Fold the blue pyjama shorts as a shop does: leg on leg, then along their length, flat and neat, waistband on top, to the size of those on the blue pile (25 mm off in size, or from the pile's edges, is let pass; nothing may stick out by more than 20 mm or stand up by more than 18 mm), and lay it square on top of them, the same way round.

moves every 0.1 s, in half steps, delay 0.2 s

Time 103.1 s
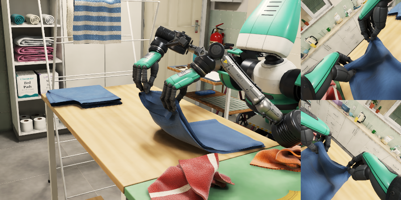C517 R501577537502599485430491429000t519552620i525560627m504552623r488551622l472553609e535547643 L520584507490599507598508520001t523457622i530438627m504442626r487449621l473447609e610591485

hold
hold
hold
hold
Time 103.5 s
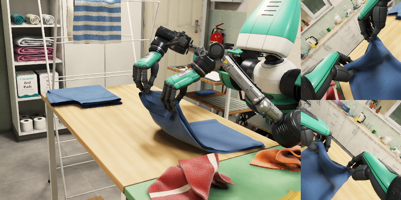C517 R501576537502599485430491429000t519552620i525560627m504552623r488551622l472553609e535547644 L520584507490599506598509520001t523457622i530438627m504442626r487449621l473447609e610591485

B495500500
B485500500
B471500500
L510490505 B457500500
B447500500
B440500500
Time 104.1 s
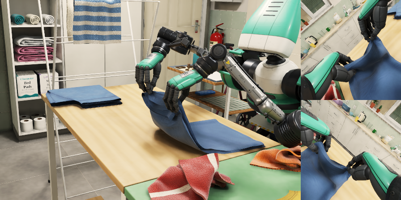C517 R507577540503599486430492429000t519552620i525560627m504552623r488551622l472553609e544547649 L526585511490599507598508520001t523457622i530438627m504442626r487449621l473447609e620591490

B437500500
R500500500 B437501500
B442501500
B449500500
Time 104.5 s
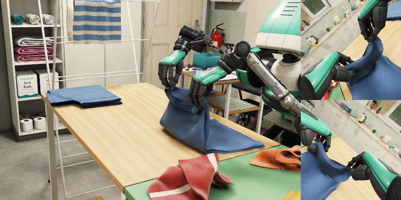C517 R530577554502599486430491429000t519552620i525560627m504552623r488551622l472553609e567547662 L549584524490599507598509520001t523457622i530438627m504442626r487449621l473447609e643591503

B458500500
B470500500
B485500500
hold
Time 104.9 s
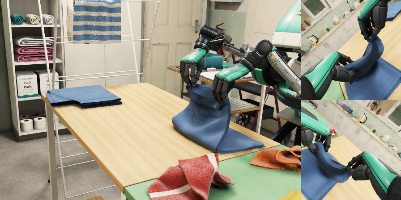C517 R549576564502599485430491429000t519552620i525560627m504551623r488551622l472553609e583547671 L568583535490599506598509520001t523457622i530438627m504442626r487449621l473447609e659591512

hold
hold
hold
hold
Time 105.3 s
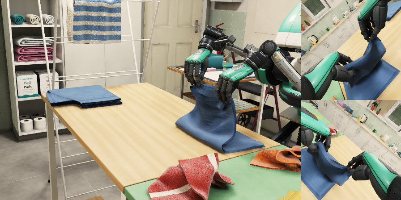C517 R549577565502599486430491429000t519552620i525560627m504551623r488551622l472553609e583547672 L568584535490599507598508520001t523457622i530438627m504442626r487449621l473447609e659591513

hold
hold
hold
hold
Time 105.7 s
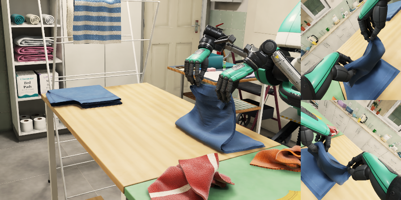C517 R550576565502599485430491429000t519552620i525560627m504551623r488551622l472553609e584547672 L569583535490599506598509520001t523457622i530438627m504442626r487449621l473447609e659591513

hold
hold
R501500502 L501500502
R510506505498500501500 L505506503500500503500
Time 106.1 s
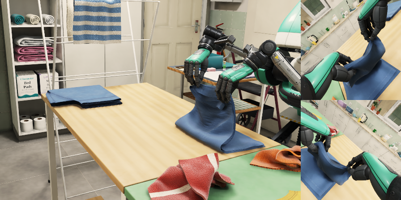C517 R550576565502599485430491429000t519552620i525560627m504551623r488551622l472553609e584547672 L569584535490599506598509520001t523457622i530438627m504442626r487449621l473447609e659591513

R519512513497500503500 L511512506
R524516516497500503500 L516516510500500506500
R526518517497500503500 L518516508
R527522516495500504500 L518520508500502506500
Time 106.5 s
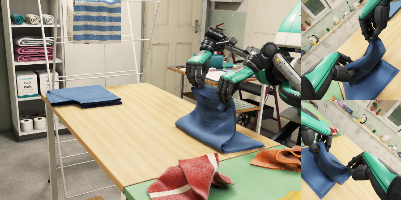C517 R553579567501599484430489429000t519552620i525560627m504551623r488551622l472553609e584548676 L571586536487599506597511520001t523457622i530438627m504442626r487449621l473447609e662593512

R529524518495500504500 L516520510500502506500
R529524518495500504500 L518522508498500507500
R529524518495500504500 L518522511498500507500
R529528518 L518524511500500506500
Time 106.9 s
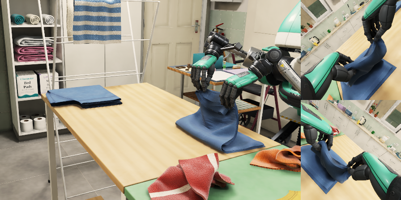C517 R559584570497598481431484430000t519552620i525560627m504551623r488551622l472553609e584551682 L574591538483598505597516520001t523457622i530438627m504442626r487449621l473447609e666599510

R529530518497500503500e505510527 L518524511500500506500
R529530518495500504500e507510529 L519526510500500506500
R527530516494498505500e507512529 L519526510498502507500
R526532515495498504500 L516526510498502507500
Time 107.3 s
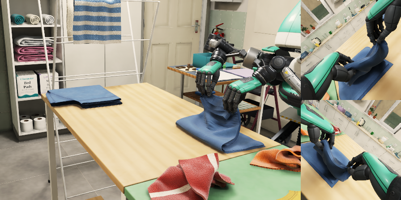C517 R564590574495597478431480430000t519552620i525560627m504551623r488551622l472553609e586553688 L578596540479598505596520520001t523457622i530438627m504442626r487449621l473447609e672604509

R524534516495500504500 L515524508500500506500
R523534514495500504500 L515528508500500506500
R522534513495500504500 L515526508500500506500
R522534513497500503500 L512526508500500506500
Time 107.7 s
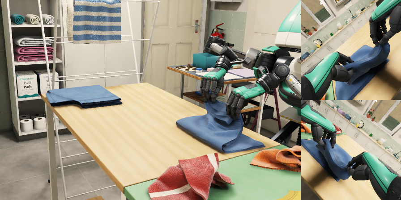C517 R569597577491596474432475431000t519552620i525560627m504551623r488551622l472553609e587557692 L581602542474597504595525519001t523457622i530438627m504442626r487449621l473447609e678608508

R519534513497500503500 L512526508498500504500
R518532511497500503500 L512524508498500504500
R516530510497500503500 L511522506498500504500
R515528508497500503500 L510520505500500506500
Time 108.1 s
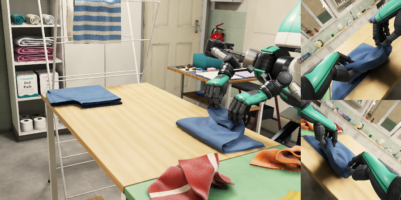C517 R573604579489595472433472431000t519552620i525561627m504551623r488551622l472553609e587561695 L583607544471596503594528519001t523456622i530438627m504442626r487449621l473447609e683612508

R512526508497500503500 L510518505
R507516505
Re501494502 L501504502
L500500500
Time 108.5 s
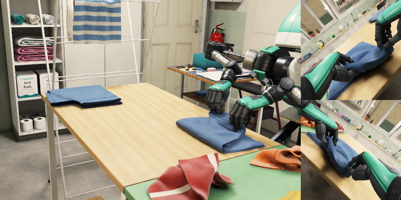C517 R576610580488594470433469432000t519552620i525561627m504552623r488551622l472553609e587564697 L585611544468595503593531519001t523456622i530438627m504442626r487449621l473447609e687614508

hold
hold
hold
hold
hold
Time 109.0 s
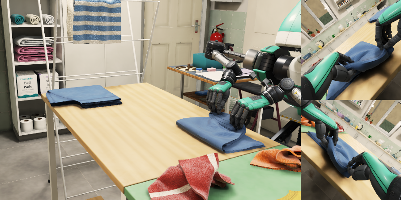C517 R575610580488595470433470432000t519552620i525561627m504552623r488551622l472553609e587563697 L585611544468595503593531519001t523456622i530438627m504442626r487449621l473447609e687614509

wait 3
R505502503502500499500t501522487i495476490m501496498l500501500 L505502503500502497500t498471484m500511495l500499500
R508504506505500496500t499510495i496483494m500499500r500503500l500503500 L510502505500502494500t496483492i490518493m500507496r500497500l500497500
R508504506508502493500t497489502i497497497m500508502r500510500l500509500 L511502504502500490500t493504500i492506497m500497499r500492500l499492500
R508500506511502491500t497485504i498497499m500506503r500507500l500506500 L511500504502500487500t493508502i494505498m500499500l500494500
R509498508511500491500t496476504i497502498m500513503r500508500l500506500 L513498502502498485500t495514502i497499498m500493500r501491500l500491500
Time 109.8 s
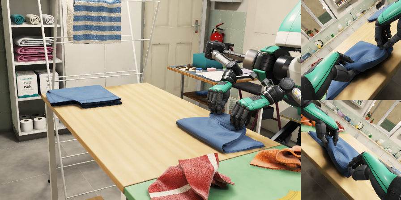C517 R577610581489595472433472431000t518551620i523561627m504552623r488552622l472555609e587562697 L586611545471596503594528519002t521457622i525437627m504442625r487447621l473446609e686614508

R511494506509500489500t497482503i499499499m500506501r500503500 L512494505502496485500t496509501i498499499m500497500r500496500l500495500
R511492506511500488500t499487501i500506499m500508500r500507500l500508500 L510492505504496483500t498512500i498493499m500493500r500492500l500491500
R507490505514500488500t500498500i500502500m500502500r500503500l500505500 L508490506504498483500t500503500i499497500m500499500r500497500l500497500
R505486503515500487500t500496500i500508501m500506500r500508500l500509500 L507486505504498483500t501505500i500493501m500494500r500492500l500493500
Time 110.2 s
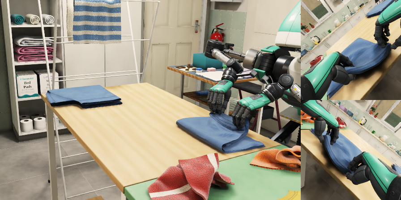C517 R579610583497598479431483430018t515529624i521561625m504563625r488561622l472562609e587560695 L589611546481598505596517521018t514471625i521438625m504437625r488438621l472436609e682611509

R506484500514500485500t500499500i500504501m500502500r500504500l500504500 L505482503504498480500t501500500i501497501m500497500r500496500l500497500
R499480498512500487500t500494500i500508500m500507500r500508500l501508500 L500478500504498480500t501506500i501493500m500492500r500492500l500491500
R493476492514500488500t500499500i500501500m500502500r500501500l501501500 L493476501505498482500t500501500i500499500m500499500r500498500l500498500
R487476488514500488500t500494500i500506500m500506500r500506500l500506500 L485476498505498482500t500506500i500494500m500494500r500494500l500494500
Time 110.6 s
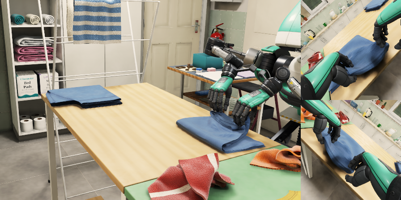C517 R580607584506599489430497429027t515525624i521568626m504568625r487568622l472570609e586557692 L591608547495600508597503523029t515475625i521431626m504431625r487431621l472430609e675608510

R479476482514500488500t500490500i500510500m500510500r500510500l500509500e493476458 L479476494503498482500t500509500i500490500m500491500r500491500l501493500
R472480477512500487500t500485500i500515500m500515500r500515500l500515500e493478458 L474482491502498485500t500515500i500485500m500485500r500486500l500485500e463458500
R469488477511500488500t500482500i500517500m500517500r500517500l500515498 L470488489504498486500t500517500i500483500m500483500r500484500l501486499e473454494
R470494478508500493500i500513500m500513500r500513500l500511498 L471492488504500489500t500513500r500487500l500490499e479464500
